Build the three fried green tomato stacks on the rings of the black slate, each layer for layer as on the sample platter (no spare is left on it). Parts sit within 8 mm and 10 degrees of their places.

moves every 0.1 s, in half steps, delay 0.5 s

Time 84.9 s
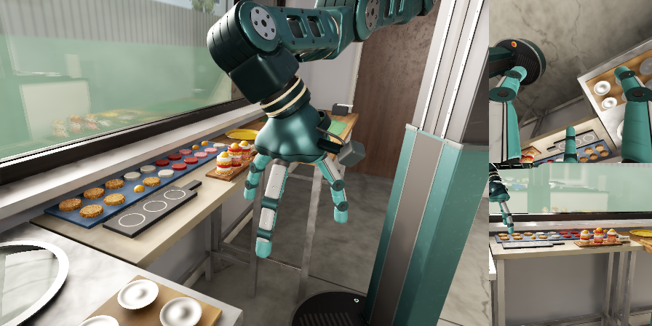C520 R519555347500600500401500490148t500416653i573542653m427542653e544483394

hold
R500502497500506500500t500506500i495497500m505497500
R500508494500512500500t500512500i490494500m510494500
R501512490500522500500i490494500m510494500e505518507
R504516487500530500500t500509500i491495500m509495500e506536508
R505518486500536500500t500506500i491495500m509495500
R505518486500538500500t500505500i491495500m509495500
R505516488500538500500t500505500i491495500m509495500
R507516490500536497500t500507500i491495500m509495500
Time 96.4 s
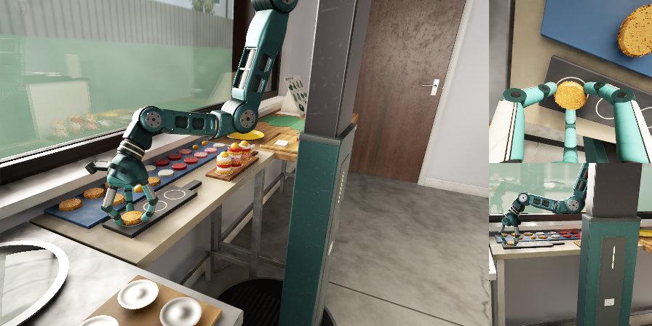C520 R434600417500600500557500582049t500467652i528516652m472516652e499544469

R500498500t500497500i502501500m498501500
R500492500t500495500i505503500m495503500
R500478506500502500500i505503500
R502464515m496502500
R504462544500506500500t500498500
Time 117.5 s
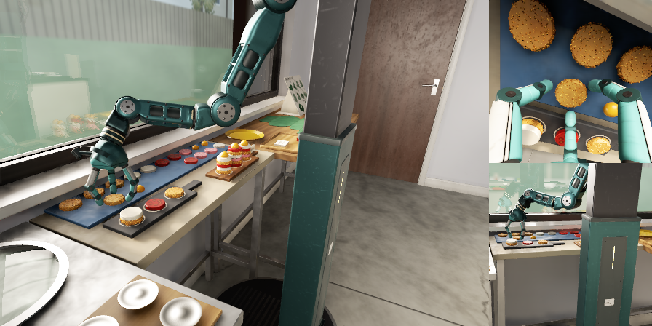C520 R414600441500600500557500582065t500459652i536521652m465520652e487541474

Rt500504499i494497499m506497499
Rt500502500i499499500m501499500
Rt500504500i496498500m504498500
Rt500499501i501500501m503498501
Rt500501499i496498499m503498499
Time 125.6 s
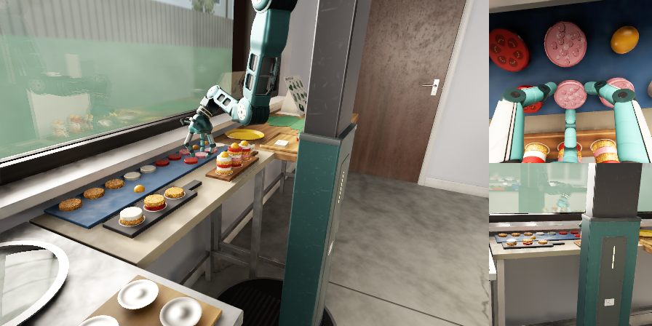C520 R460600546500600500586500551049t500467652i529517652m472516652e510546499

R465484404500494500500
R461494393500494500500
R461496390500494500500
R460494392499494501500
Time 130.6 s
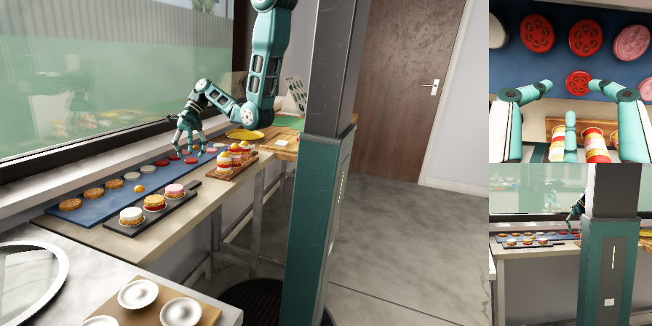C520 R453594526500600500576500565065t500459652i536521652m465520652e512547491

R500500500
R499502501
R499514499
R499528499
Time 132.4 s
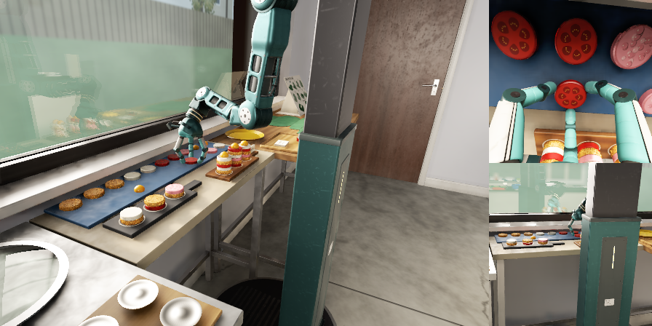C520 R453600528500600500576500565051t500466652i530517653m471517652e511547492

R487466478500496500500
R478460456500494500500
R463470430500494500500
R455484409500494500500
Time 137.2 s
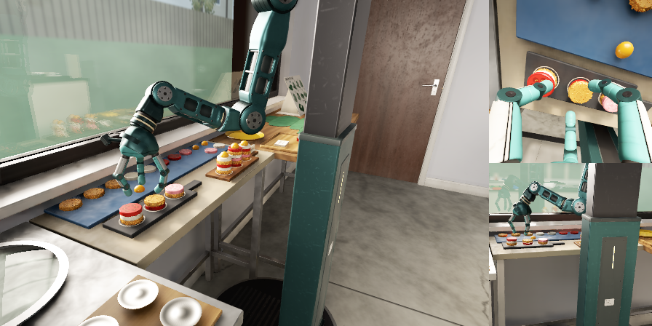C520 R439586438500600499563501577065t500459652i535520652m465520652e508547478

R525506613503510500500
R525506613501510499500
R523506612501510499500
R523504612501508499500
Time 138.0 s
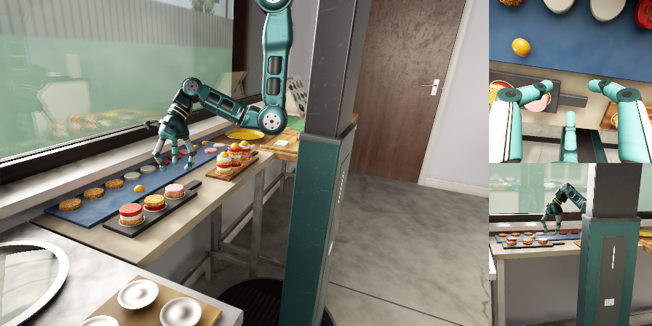C520 R450588484500600499573501568065t500459652i535520652m464521652e525548482

R523504615501510499500
R525504613501508499500
R525504613501508499500
R523506615501510499500
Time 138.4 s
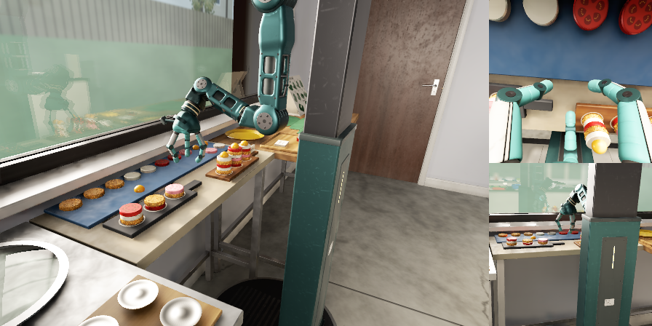C520 R455589507499600499577501563065t500459652i535520652m464521652e522548482

R523506615501510499500
R525508613501510499500
R523510609503508500500
R521514594503508500500
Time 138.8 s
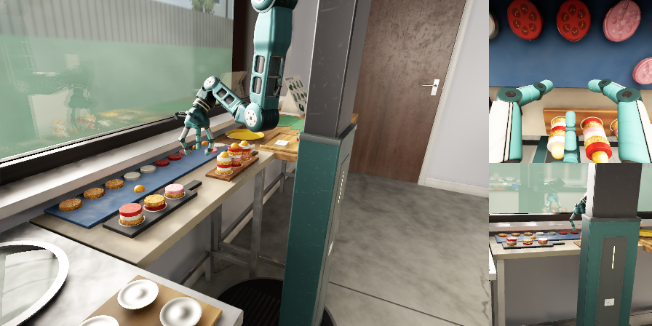C520 R461590530499600499581501559065t500459652i535520652m464521652e515548490

R515514570
R508510539
hold
R500500500
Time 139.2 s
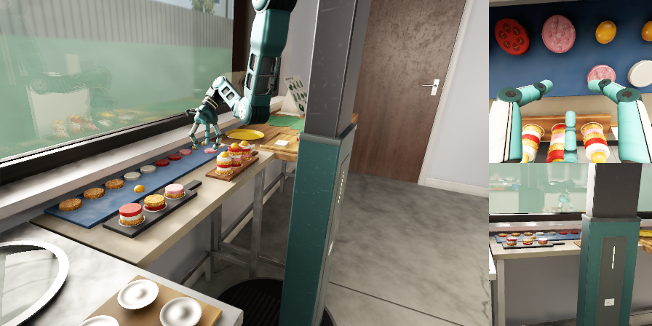C520 R466592553500600499585501553065t500459652i535520652m464521652e510545504

hold
R500502500
R500514500
R499528499
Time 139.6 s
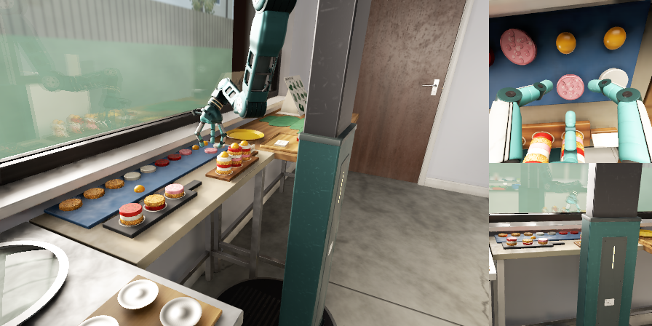C520 R469594563500600500586500551065t500459652i535520652m464521652e508543511

R499532499
R499526499
R500514500
hold
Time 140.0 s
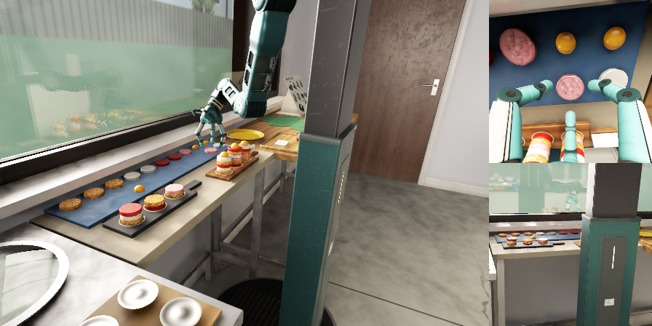C520 R469595563500600500586500551065t500459652i535520652m464521652e508543511

hold
hold
Rt500505500i496497500m504498500
Rt500510500i491495500m509495500
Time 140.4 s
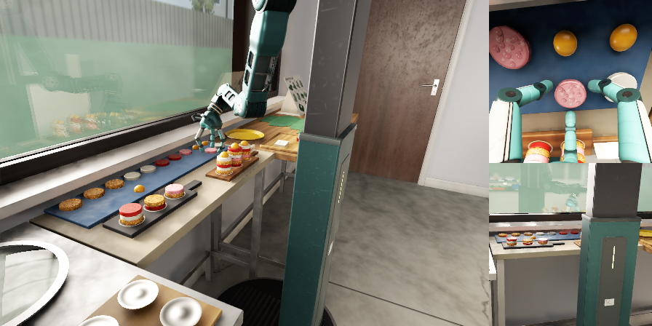C520 R468600563500600500586500551065t500459652i535520652m464521652e509543511

Rt500511500i490494500m510494500
Rt500501500i498499500m502499500
Rt500503499i494497498m504497499
Rt500504498i493496497m505497498
R499494499t500507498i492495497m507496498
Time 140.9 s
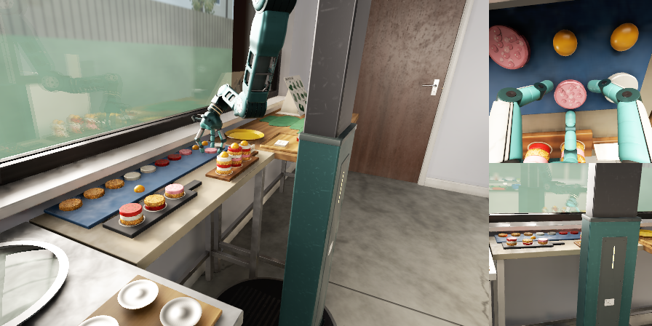C520 R468600563500600500586500551058t500463652i532519652m467519652e509543510

R500484497i493496498
R494472486500498500500
R484462467500494500500
R470464441500492500500
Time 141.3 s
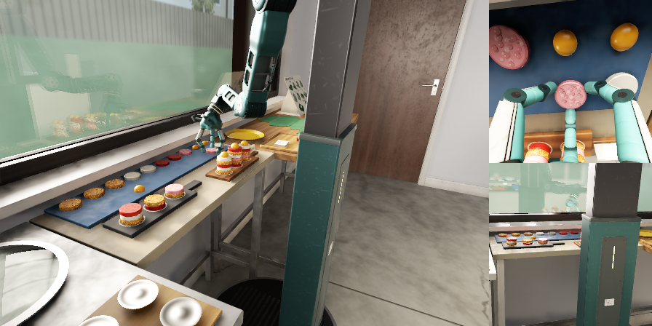C520 R468600563500600500586500551050t500467652i529517652m471517652e509543510

R457476416500492500500
R449490398499492499500
R447494391499492499500
R447496394499492501500
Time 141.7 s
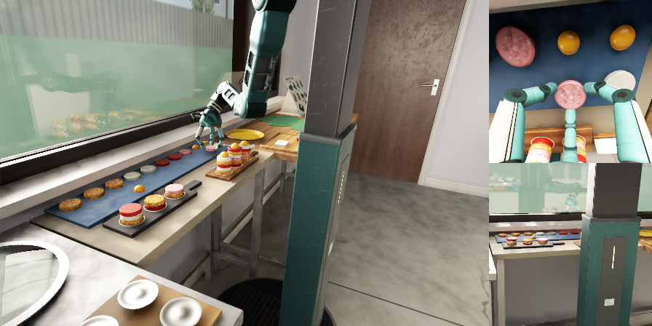C520 R467595560500600500585500553049t500467652i528516652m472516652e508543509

R447496394499492501500
R447496394499492501500
R447496394499492501500
R449496392499492501500
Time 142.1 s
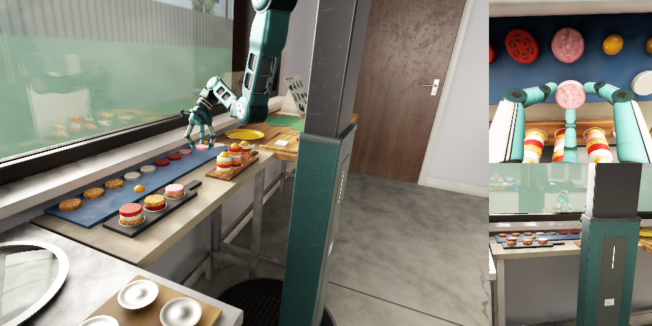C520 R457592541501600500582499557048t500468652i528516652m472516652e509546498

R451496392499492501500
R456494391499490501500
R463494389499490501500
R472494387499492501500
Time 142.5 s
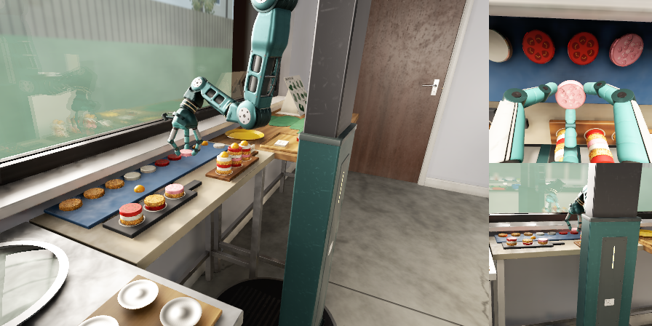C520 R446591519500600500578500562048t500468652i528516652m472516652e511547490

R481494384499492501500
R491492384500492500500
R502492384500492500500
R513492383497492500500
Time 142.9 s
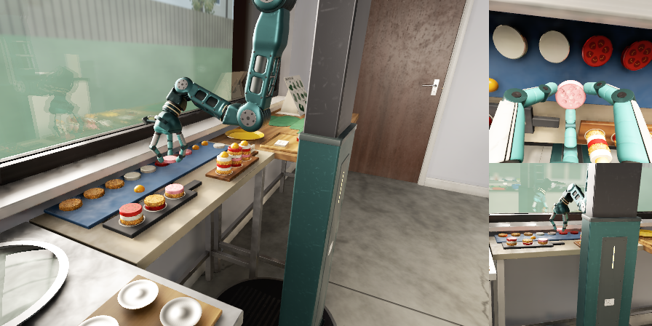C520 R437590497500600500574500567048t500468652i528516652m472516652e510547487

R525494385497492500500
R533494388499492501500
R538496389499492501500
R534500399497492500500
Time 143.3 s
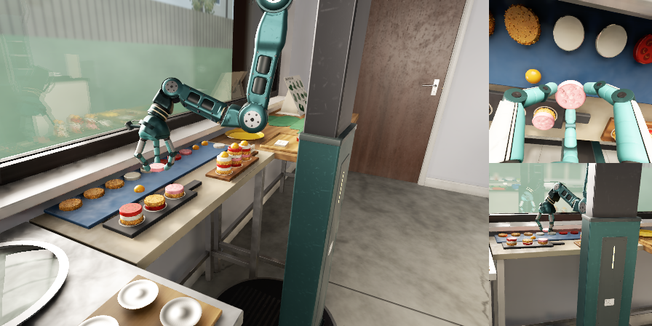C520 R434589473500600501570499571048t500468652i528516652m472516652e510548483

R526508416499494499500
R517516445499496499500
R509526475i494495499m506495498
R503528494i494495499m506495498
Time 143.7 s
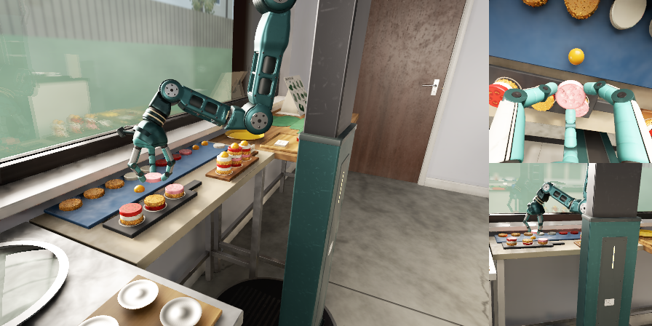C520 R440588449500600501566500575048t500468652i528516652m472516652e512548481

R501524501i494495498m506495498
R500514503
hold
Ri495495498m506495498
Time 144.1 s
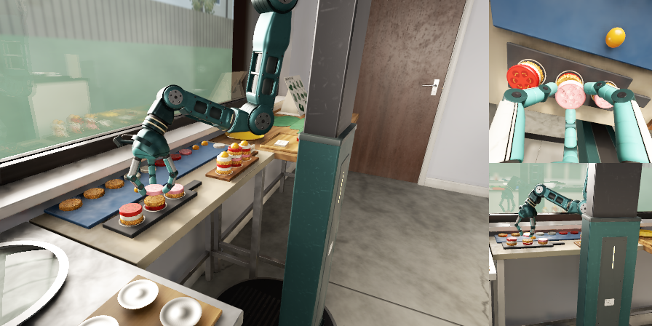C520 R444591437500600500564500577048t500468652i528516652m472516652e512548479

Ri495495498m506495498
Ri495495498m506495498
Rt500503499i497498499m503497499
R500500500500502500500t500499500i499500500m501500500
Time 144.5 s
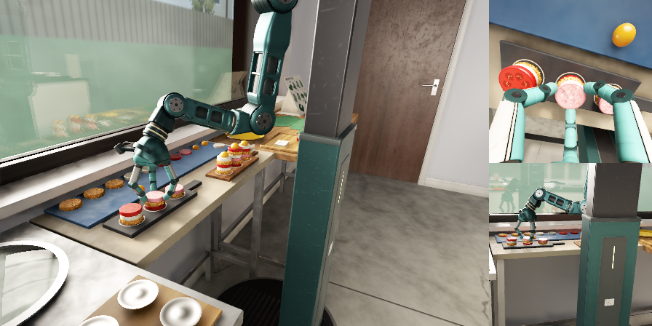C520 R444594437500600500564500577048t500468652i528516652m472516652e513548480

Ri501500500m499501500
R499500499500502500500t500498500i501501500m498501500
R499498499500502500500t500498500i502501500m498501500
R500496500t500497500i502501500m498501500
R499486501t500493500i507504500m494504500
R496470504500502500500t500493500i507504500
R478462515500506500500m495503500
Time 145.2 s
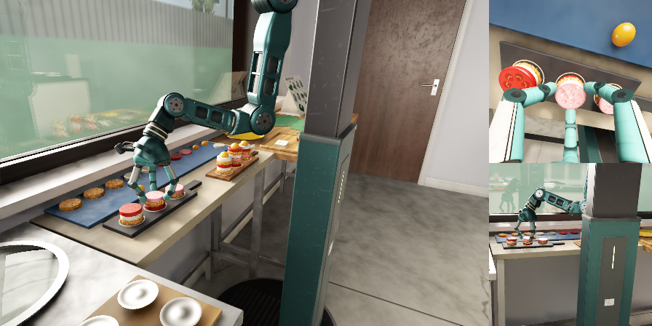C520 R444594437500600500564500576051t500466652i529517652m471517652e513548480

R454470534500510500500
R431488551500514500500
R417502560500514500500
R413510564501514501500
